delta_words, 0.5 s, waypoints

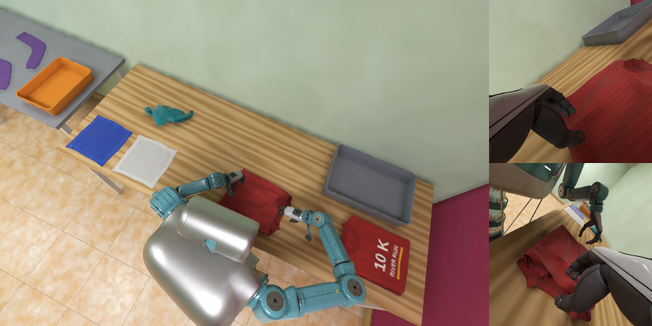R 307 1208 295, -7 100 5, -82 -9 56, 44, tips 15 17 124, 21 76 125, 4 76 125. L 66 1219 466, 19 98 -11, -60 3 -80, 37, tips 16 -21 124, 21 -72 125, 5 -75 125. Base. Camera 1296, 7 90 44, 100 -8 0

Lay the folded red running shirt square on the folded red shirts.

R left 43 up 4 near 51 tipnear 1 ccw 3 tipright 1 open 1t500500500i500501500m500500500 L right 102 up 35 away 5 tipaway 11 cw 34 tipleft 3 open 7t500504501i500496500m500499500
